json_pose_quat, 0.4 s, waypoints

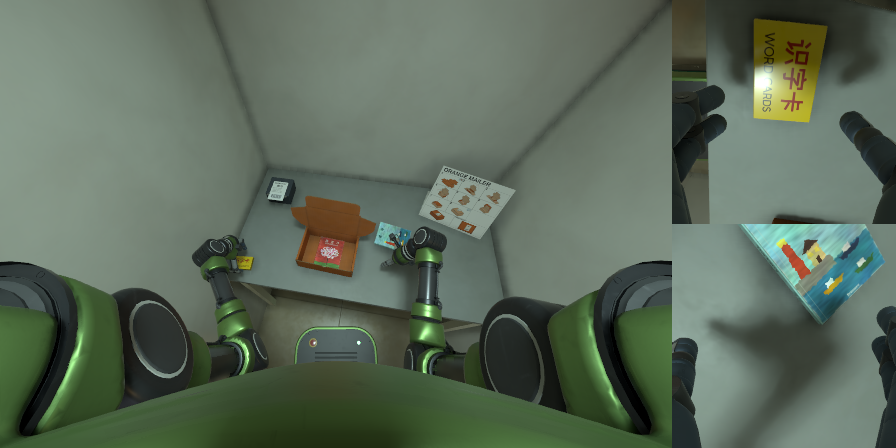R 450 -253 891, 39 -9 -92, 53 -80 30, 126, tips 0 -75 146, 12 74 147, -12 74 147. L 447 402 847, 0 0 -100, 100 -6 0, 84, tips 0 51 146, 12 -50 147, -12 -51 147. Base. Head 0 60. Camera 99 0 1744, 50 0 -87, 0 -100 0
{"right": {"position": [0.450, -0.253, 0.891], "rotation": [0.104, 0.931, 0.302, 0.175], "gripper": 0.126, "thumb": [0.000, -0.075, 0.146], "index": [0.012, 0.074, 0.147], "middle": [-0.012, 0.074, 0.147]}, "left": {"position": [0.447, 0.402, 0.847], "rotation": [0.001, 0.729, 0.684, -0.002], "gripper": 0.084, "thumb": [0.000, 0.051, 0.146], "index": [0.012, -0.050, 0.147], "middle": [-0.012, -0.051, 0.147]}, "base": [0.000, 0.000, 0.000], "head": [-0.001, 1.047]}

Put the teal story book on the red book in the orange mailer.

{"right": {"position": [0.543, -0.273, 0.865], "rotation": [0.131, 0.835, 0.523, 0.107], "thumb": [0.000, -0.074, 0.146], "index": [0.012, 0.073, 0.147]}, "left": {"position": [0.447, 0.402, 0.846], "rotation": [0.001, 0.731, 0.682, 0.000], "middle": [-0.012, -0.050, 0.147]}, "base": [0.000, 0.001, 0.000]}
